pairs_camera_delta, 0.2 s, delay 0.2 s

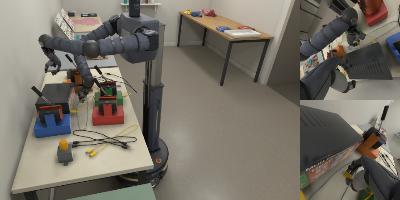R -488 3 1617, -13 87 47, -51 -46 73, 12, tips 12 34 123, 23 62 125, 5 61 125, -10 43 56, -22 42 51. L -633 -178 1426, -60 68 41, -65 -12 -75, 28, tips 15 -25 124, 24 -69 126, 6 -68 125, -10 -40 66, -22 -39 60. Base. Camera 1711, 4 -85 -52

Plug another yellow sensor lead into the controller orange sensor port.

R: position x=+4 y=-10 z=+13 rotation rx=+0.4 ry=-3.7 rz=-2.4 grip=-12 thumb thumb_x=+5 thumb_y=+28 thumb_z=-12 index index_x=-2 index_y=-15 index_z=-6 middle middle_x=+0 middle_y=-14 middle_z=-7 ring ring_x=+0 ring_y=+0 ring_z=+1 little little_x=+0 little_y=+0 little_z=+0 | L: position x=+0 y=+1 z=+0 grip=-1 thumb thumb_x=+0 thumb_y=+0 thumb_z=+0 index index_x=+0 index_y=+0 index_z=+0 ring ring_x=+0 ring_y=+0 ring_z=+0 little little_x=+0 little_y=+0 little_z=+0 | base forward=+0 left=+0 turn_left=+0.0
